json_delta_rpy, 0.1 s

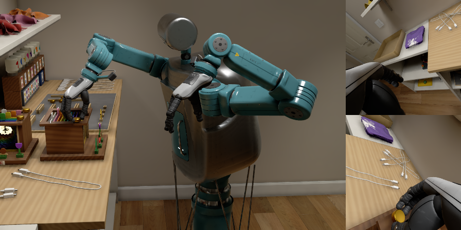R 537 43 155, 0 -1 -100, 96 28 0, 22, tips 13 29 124, 24 67 125, 7 66 125. L 297 469 246, 0 0 -100, -91 -42 0, 96, tips 15 12 123, 21 -106 124, 4 -106 125. Base. Camera 705 1598 638, -30 -91 -30, -95 31 1

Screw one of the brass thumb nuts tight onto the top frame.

{"right": {"rotation": {"roll": 0.1, "pitch": 0.1, "yaw": 11.0}, "grip": 0.22, "index": {"index_x": 0.0, "index_y": -2.4, "index_z": -0.4}, "middle": {"middle_x": 0.0, "middle_y": -1.9, "middle_z": 0.0}}}
